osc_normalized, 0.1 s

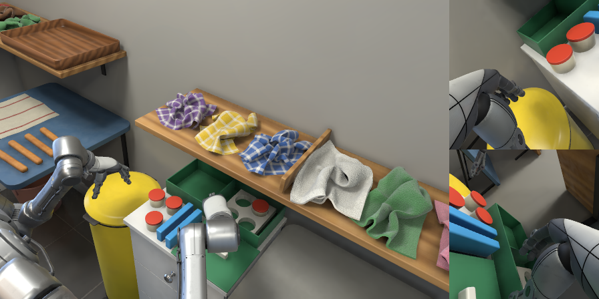R 600 -284 843, 44 16 -88, 44 82 37, 60, tips 12 13 134, 25 89 135, 7 89 135, -11 44 71. L 477 90 789, 0 0 -100, -100 0 0, 104, tips 9 10 133, 25 -112 135, 6 -113 135, -11 -113 131. Base. Camera 57 -743 1637, 62 51 -60, 68 -73 7

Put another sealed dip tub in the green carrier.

[-0.011, 0.117, -0.006, -0.001, 0.032, -0.001, -0.15, 0.000, 0.000, 0.000, 0.000, 0.000, 0.000, 0.000, 0.000, 0.000, 0.000, 0.000, 0.000, 0.000, 0.000, 0.000, 0.000, 0.000, 0.000, -1.00, 0.000, 0.000, 0.000, 0.000, 0.000, 0.000, 0.000, 0.000, 0.000, 0.000, 0.000, 0.000, 0.000, 0.000, 0.000]
